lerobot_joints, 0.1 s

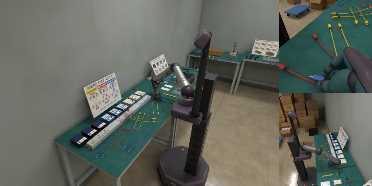R joints 47 72 29 66 -12 95 -105, 402 -205 25, -59 -7 -80, -12 99 0, 0, tips 15 36 126, 16 58 127, 6 43 74, -10 40 66, -21 39 60. Torso joints 686. Base. Camera -327 1411 1040, 47 -75 -47, -85 -53 0
{"j1.pos": 47.0, "j2.pos": 72.2, "j3.pos": 28.6, "j4.pos": 66.4, "j5.pos": -12.1, "j6.pos": 94.7, "j7.pos": -104.7, "grip.pos": 0, "thumb_x.pos": 14.8, "thumb_y.pos": 35.5, "thumb_z.pos": 126.2, "index_x.pos": 16.1, "index_y.pos": 57.9, "index_z.pos": 127.1, "middle_x.pos": 6.5, "middle_y.pos": 43.1, "middle_z.pos": 73.7, "ring_x.pos": -9.6, "ring_y.pos": 40.5, "ring_z.pos": 65.9, "little_x.pos": -20.9, "little_y.pos": 39.0, "little_z.pos": 59.6, "t1.pos": 686.3, "forward.pos": 0.0, "left.pos": 0.0, "turn_left.pos": 0.0}

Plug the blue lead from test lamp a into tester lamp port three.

{"j1.pos": 47.3, "j2.pos": 69.7, "j3.pos": 29.0, "j4.pos": 67.6, "j5.pos": -11.4, "j6.pos": 96.0, "j7.pos": -104.1, "grip.pos": 0, "thumb_x.pos": 15.8, "thumb_y.pos": 49.6, "thumb_z.pos": 121.7, "index_x.pos": 18.8, "index_y.pos": 41.0, "index_z.pos": 121.6, "middle_x.pos": 6.5, "middle_y.pos": 43.1, "middle_z.pos": 71.2, "ring_x.pos": -9.6, "ring_y.pos": 40.5, "ring_z.pos": 63.4, "little_x.pos": -20.9, "little_y.pos": 39.0, "little_z.pos": 57.7, "t1.pos": 686.6, "forward.pos": 0.1, "left.pos": 0.0, "turn_left.pos": 0.0}
